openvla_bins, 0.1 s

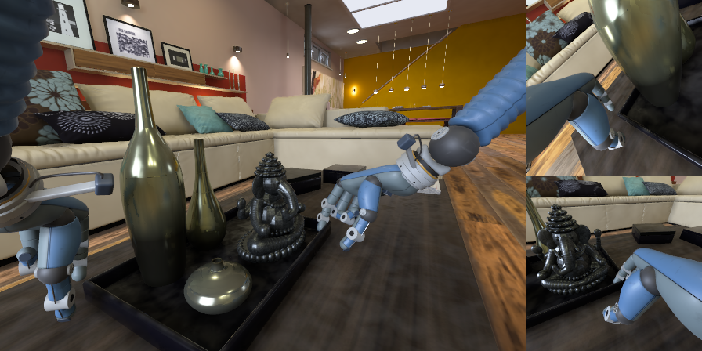R 185 145 627, -47 88 3, -32 -21 92, 46, tips 27 28 198, 29 130 200, 11 70 120, -18 65 107. L -341 197 439, -4 96 27, 43 26 -86, 45, tips 26 -26 198, 27 -124 200, 11 -70 119, -18 -65 106. Camera 312, -3 -98 -21

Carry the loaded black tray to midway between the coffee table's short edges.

126 127 128 128 128 128 51 128 128 128 128 126 128 128 128 128 128 128 128 128 128 128 128 128 128 77 128 128 128 128 129 128 128 128 128 128 128 128
